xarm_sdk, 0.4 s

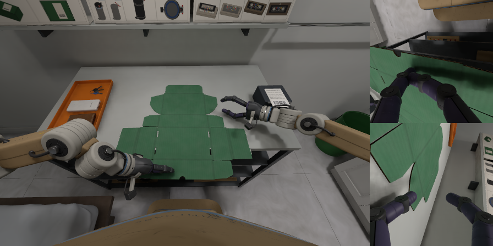R 529 -176 841, 51 81 -28, 8 28 96, 43, tips 0 -30 146, 0 30 147. L 260 80 790, 15 -52 -84, 7 85 -52, 0, tips 0 -26 136, 0 -33 156. Base. Head 0 54. Camera 98 -1 1311, 58 0 -81, 0 -100 0
right.set_servo_cartesian([529.0, -175.9, 840.7, 106.3, 4.2, 149.0])
right.set_gripper_position(292)
right.move_thumb(0.0, -30.0, 146.1)
right.move_index(0.0, 29.9, 146.8)
left.set_servo_cartesian([260.2, 80.5, 790.4, -148.4, 9.3, -178.8])
left.set_gripper_position(0)
left.move_thumb(0.0, -26.2, 136.4)
left.move_index(0.0, -32.6, 155.8)
base.move(0.0, 0.0, 0.0)
head.move(-0.1, 54.1)

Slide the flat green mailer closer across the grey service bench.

right.set_servo_cartesian([530.4, -174.0, 837.1, 106.4, 4.3, 148.7])
right.move_index(0.0, 30.5, 146.7)
left.set_servo_cartesian([260.6, 80.8, 778.2, -148.2, 9.4, -178.8])
left.move_thumb(0.0, -31.3, 131.3)
left.move_index(0.0, -18.7, 155.3)
base.move(0.0, 0.1, 0.0)
